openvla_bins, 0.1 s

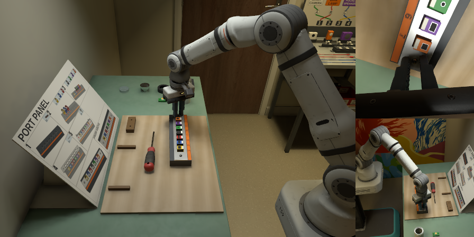R 2 -20 1049, -2 80 60, -89 26 -38, 14. Base. Camera 674, 3 -80 -60

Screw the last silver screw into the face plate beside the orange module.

128 128 128 128 127 126 33 128 128 128
